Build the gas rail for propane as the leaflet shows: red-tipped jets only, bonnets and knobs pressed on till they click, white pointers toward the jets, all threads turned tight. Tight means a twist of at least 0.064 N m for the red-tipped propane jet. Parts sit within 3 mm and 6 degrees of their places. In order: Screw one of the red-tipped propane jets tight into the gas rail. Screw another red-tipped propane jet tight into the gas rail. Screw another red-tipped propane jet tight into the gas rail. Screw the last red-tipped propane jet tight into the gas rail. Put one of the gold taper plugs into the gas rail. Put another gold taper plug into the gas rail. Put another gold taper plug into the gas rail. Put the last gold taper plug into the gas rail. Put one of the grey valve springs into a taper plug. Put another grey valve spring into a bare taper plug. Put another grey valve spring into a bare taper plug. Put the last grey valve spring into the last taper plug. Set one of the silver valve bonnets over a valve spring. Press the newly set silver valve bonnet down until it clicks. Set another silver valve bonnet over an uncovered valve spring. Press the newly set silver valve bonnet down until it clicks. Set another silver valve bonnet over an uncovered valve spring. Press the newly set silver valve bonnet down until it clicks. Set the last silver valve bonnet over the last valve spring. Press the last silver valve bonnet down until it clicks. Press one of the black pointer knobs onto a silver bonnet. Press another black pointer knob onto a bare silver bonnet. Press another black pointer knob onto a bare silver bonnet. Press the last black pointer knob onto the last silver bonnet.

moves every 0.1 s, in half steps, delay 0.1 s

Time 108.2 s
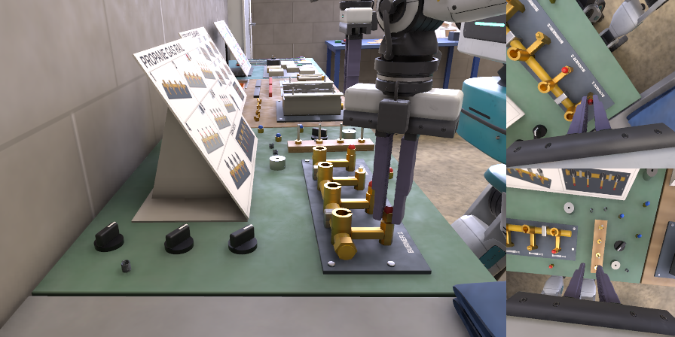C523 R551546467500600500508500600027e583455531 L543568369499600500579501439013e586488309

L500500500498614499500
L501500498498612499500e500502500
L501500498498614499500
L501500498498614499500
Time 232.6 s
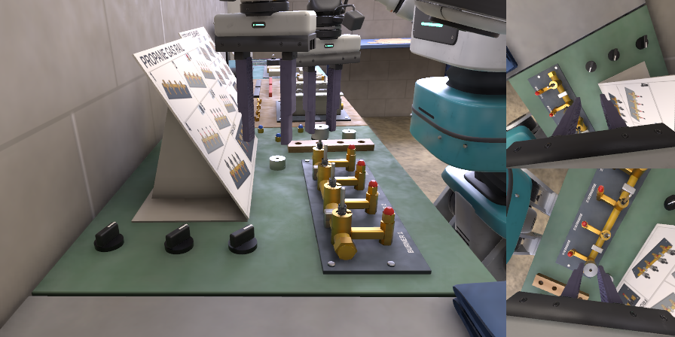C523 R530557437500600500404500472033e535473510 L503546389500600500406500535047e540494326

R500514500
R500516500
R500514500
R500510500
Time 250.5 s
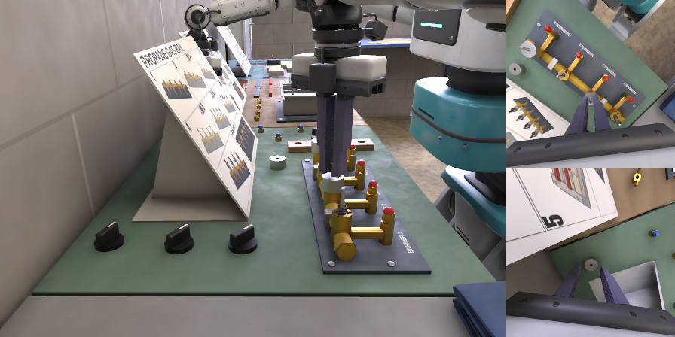C523 R459572509494599490585500447047e536491528 L528559392501600500572499431013e546495319

R500522500500500500460 L492462452
R501510498500500500460 L486464433
R500504500500500500460 L483466425
L485470431
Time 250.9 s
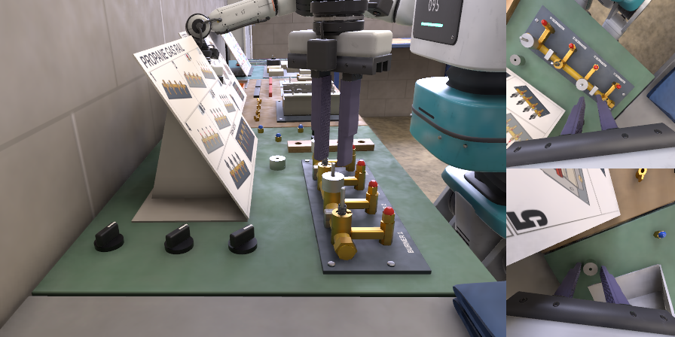C523 R459576509494599490585500447047e535493528 L525551380500600500572500431038e554493313

R500500500500500500461 L487476443e541496474
L491482459e526498485
L494488474e513500493
L498496487
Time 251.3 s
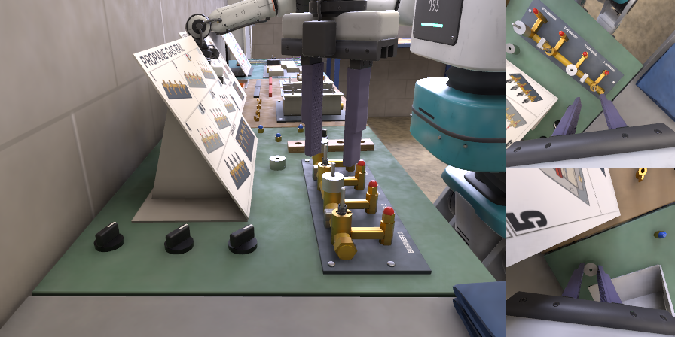C523 R459576509494599490585500447031e535493528 L523546369500600500572500431047e562493308

hold
hold
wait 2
R502478501500496500500
R507454499500492500500
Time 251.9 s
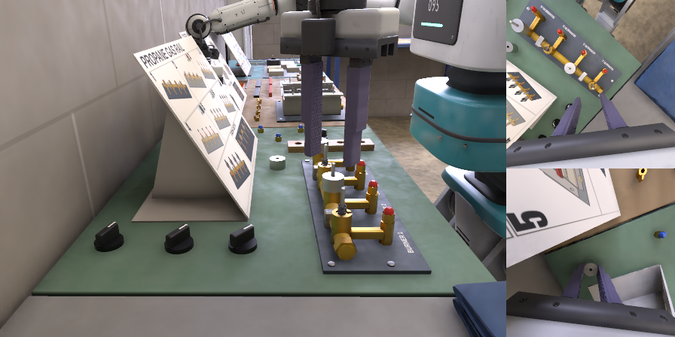C523 R459576509494599490585500447031e535493528 L523546368501600500572499431047e563493307

R524430497500484500500
R548422499500478500500
R581438501499474497500
R606466498499470497500e567472579
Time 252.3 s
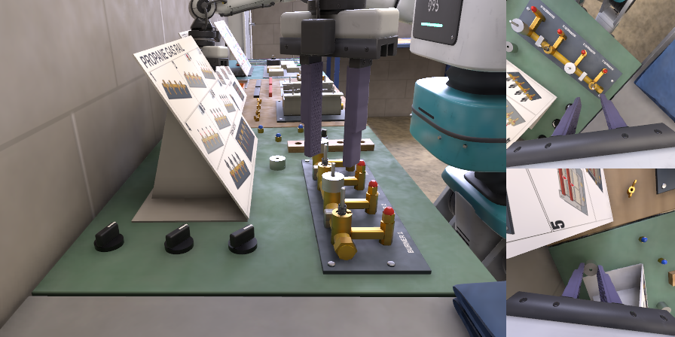C523 R464563509494599490590501457031e541484534 L522546368501600500572499431047e563493307

R617486497499470497500
R620494492499472497500
R619498473499470497500
R610498452499470497500
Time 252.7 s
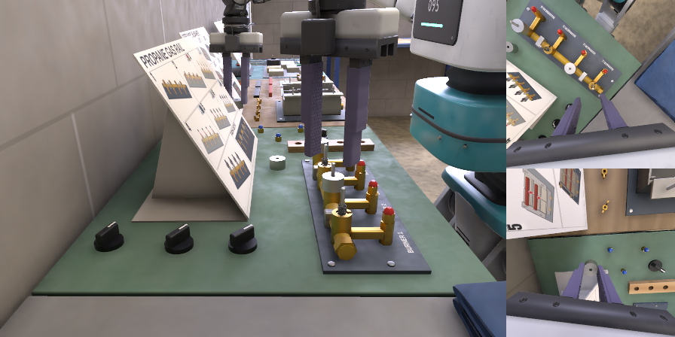C523 R489558507496599488597501478031e557479551 L523546368501600500572499430047e563493307

R585494426499470497500
R566490404500470496500e482474474
R551490389500472496500
R540490383498472499500
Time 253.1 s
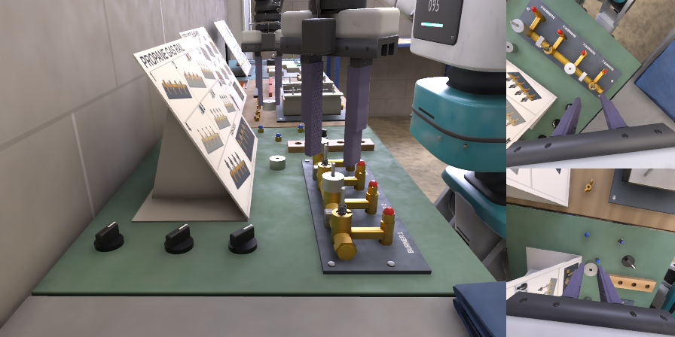C523 R510556488500599489600500503031e558475549 L523546368501600500572499431047e563493307

R536490383498470499500
R533488384498470499500
R533488384498472499500
R533488384498472499500e460480415
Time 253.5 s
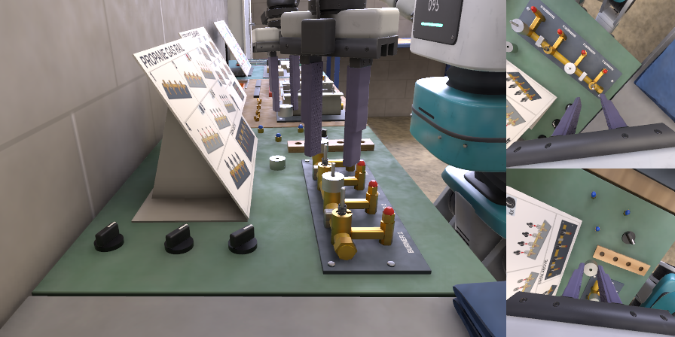C523 R516553466503599489597500523031e549471538 L523546368501600499572499431047e563493307

R535488385498472499500e463482408
R533488384497472501500e469488406
R533488384497470501500
R534488386498472499500
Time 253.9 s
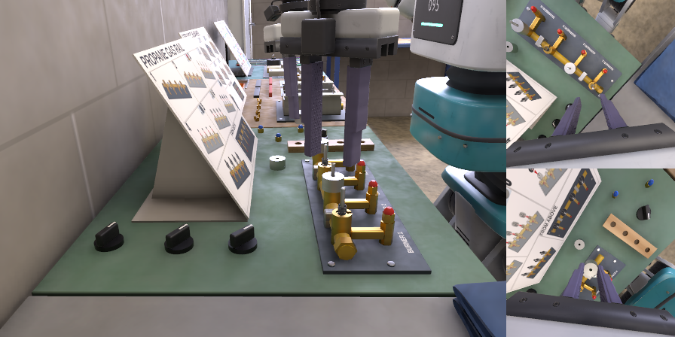C523 R523551440506599490590499544031e540467517 L523546368501600499572499431047e563493307

R530490398498476499500
R525492416497478501500
R518494441497484501500
R511496463499492502500
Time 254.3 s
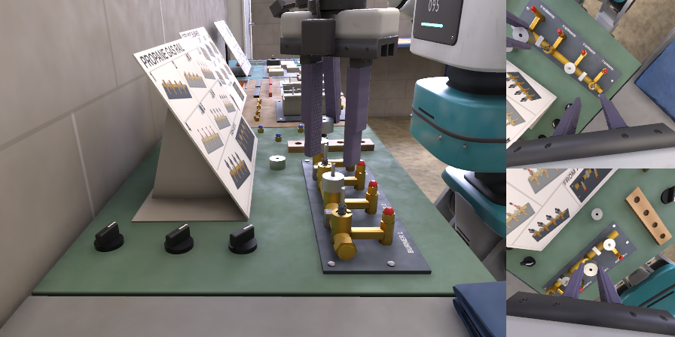C523 R530548415508599491578499562031e537468493 L523546368501600500572499431047e563493307

R505498482499496502500
R500498496
hold
hold
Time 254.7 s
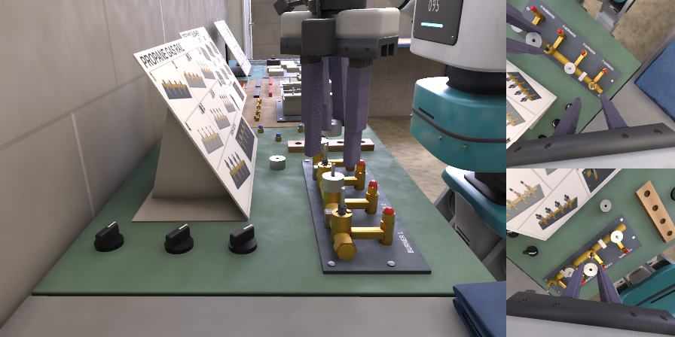C523 R531548412508599491577500564031e537468491 L523546368501600500572499431047e563493307

hold
R494508506
R490518510
R492522511
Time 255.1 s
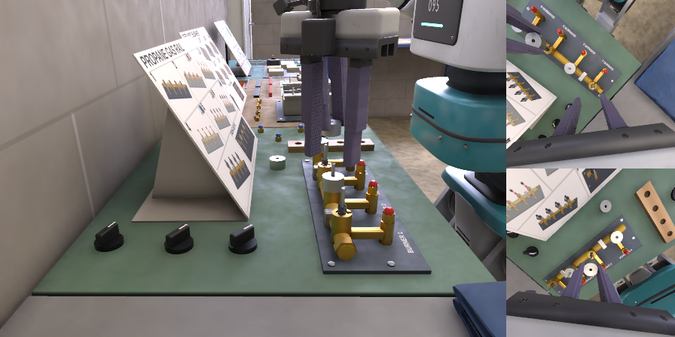C523 R531549413508599491577500564031e536468492 L523546368500600500572499431047e563493307

R494520506
R496524503
R499528502
R502524501
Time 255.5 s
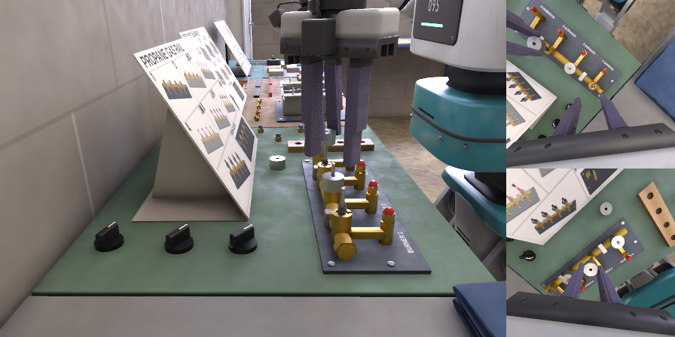C523 R529554414508599491577500564031e535470493 L523546368501600500572499431047e563493307

R500518500
R500514500
R500514500
R500514500
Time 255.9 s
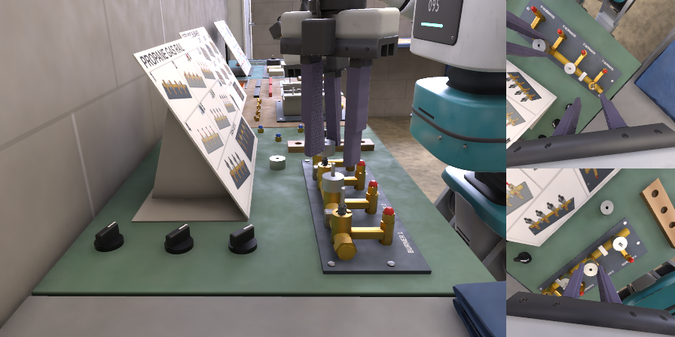C523 R529558414508599491577500564031e534472492 L523546368501600500572499431047e563493307

R500516500
R500516500
R500512500
hold
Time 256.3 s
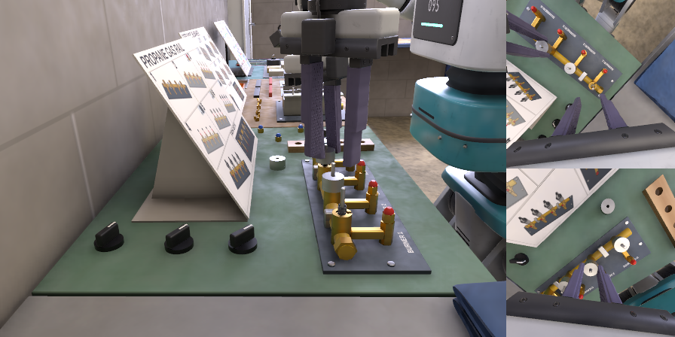C523 R529562414508599491577500564031e534474492 L523546368501600500572499431047e563493307

hold
hold
R500504500
R500510500
R500510500
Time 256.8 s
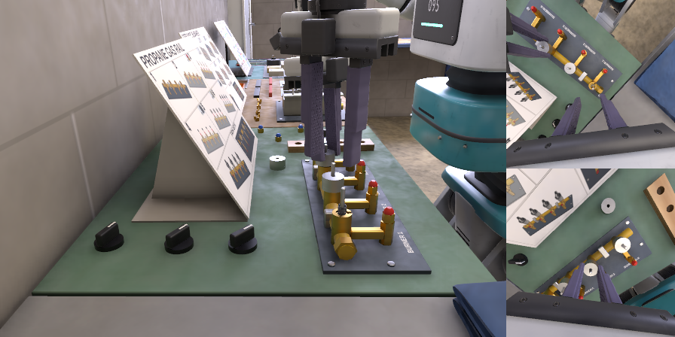C523 R529563414508599491577500564031e534474492 L523546368501600500572499431047e563493307

R500506500501500498510
R500502500501502498509
R500502500
hold
